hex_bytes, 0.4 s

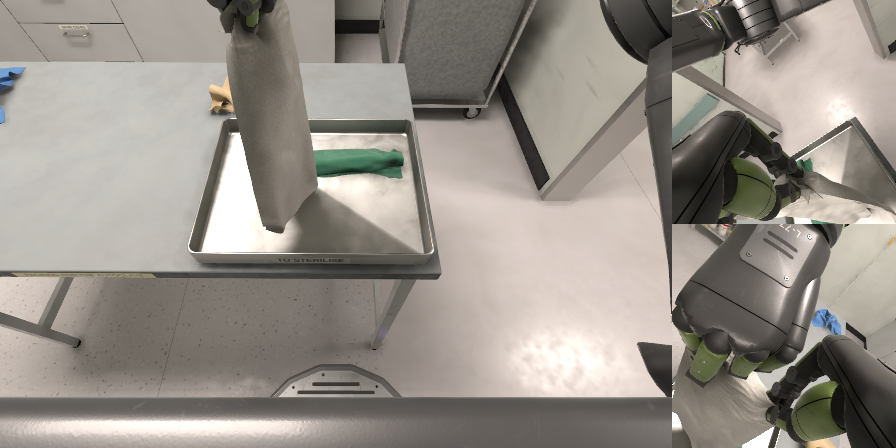R -70 133 381, -4 100 -6, -100 -4 -1, 0, tips 16 34 125, 25 48 125, 7 49 126, -10 43 56, -22 42 51. L -73 136 296, 3 100 7, -100 4 -6, 0, tips 14 -34 125, 25 -47 125, 7 -49 126, -10 -43 56, -22 -41 51. Base. Head 0 58. Camera 1326, 0 85 53, 100 0 0

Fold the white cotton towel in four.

7DD88995E800800800FFF80080080080080080080080080080080080080080080080A89C955800800800FFF800800800800800800800800800800800800800800800800800800800800
